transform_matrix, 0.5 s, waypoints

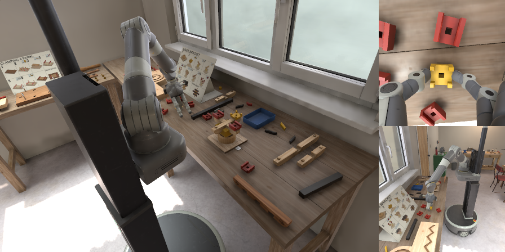R 504 457 24, 8 -4 -100, -28 -96 2, 38, tips 0 -33 176, 30 120 161, 0 29 178, -30 124 157. Base. Camera -184 -590 754, 47 66 -58, 76 -64 -11
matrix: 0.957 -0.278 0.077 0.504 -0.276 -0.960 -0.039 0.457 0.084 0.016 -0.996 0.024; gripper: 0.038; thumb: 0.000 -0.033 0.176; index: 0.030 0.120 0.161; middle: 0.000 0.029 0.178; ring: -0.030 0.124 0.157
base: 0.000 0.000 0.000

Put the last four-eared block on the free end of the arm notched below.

matrix: 0.958 -0.278 0.076 0.504 -0.276 -0.960 -0.043 0.457 0.085 0.020 -0.996 0.034; gripper: 0.021; thumb: 0.000 -0.014 0.171; index: 0.030 0.110 0.170; middle: 0.000 0.002 0.169; ring: -0.030 0.109 0.169
